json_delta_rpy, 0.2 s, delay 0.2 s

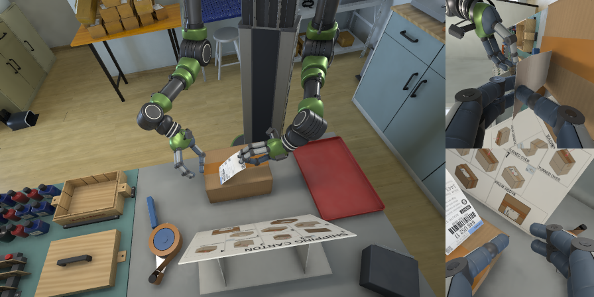R 568 -69 969, 57 61 -54, 82 -44 37, 25, tips 0 -22 146, 12 20 146, -12 21 146. L 482 74 981, 47 -85 -23, -11 20 -97, 0, tips 0 3 143, 12 -7 146, -12 -7 147. Base. Camera 885 228 1611, -53 -30 -79, -36 93 -11

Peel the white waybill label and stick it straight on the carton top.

{"right": {"position": {"x": -9.5, "y": 17.0, "z": -8.1}}, "left": {"position": {"x": -1.6, "y": 3.6, "z": -11.8}, "rotation": {"roll": 5.1, "pitch": 2.5, "yaw": 0.2}}}
